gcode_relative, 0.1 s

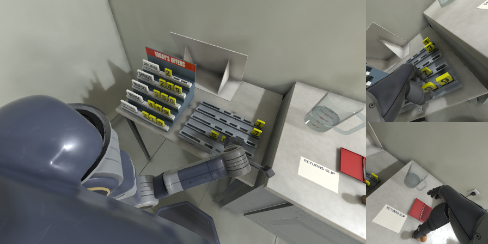R 516 -339 1119, 0 0 -100, 100 0 0, 96, tips 15 -12 123, 21 106 124, 4 106 125, -13 107 122, -28 104 102. L 418 -6 852, 2 0 -100, -99 -11 -2, 10, tips 15 -29 124, 15 -65 125, 7 -43 74, -10 -40 66, -21 -39 60. Base. Head 32 56. Camera 94 36 1470, 48 30 -83, 53 -85 0

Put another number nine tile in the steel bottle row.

T2 G91 G1 X0.0 Y0.0 Z0.0 A0.0 B0.0 C0.0 S7.9
T2 M100 (thumb) 0.0 -2.4 0.0
T2 M100 (index) 0.0 1.9 0.0
